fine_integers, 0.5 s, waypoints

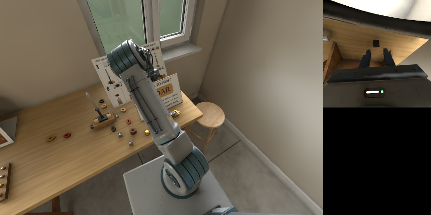R 568 -112 56, -37 -17 -91, 42 -91 0, 35. Camera -9 118 668, 55 -26 -79, -42 -91 0
56753,-11180,5645,29157,6328,-6243,3467

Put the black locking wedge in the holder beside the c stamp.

56159,-11364,2994,29112,6452,-6235,3468
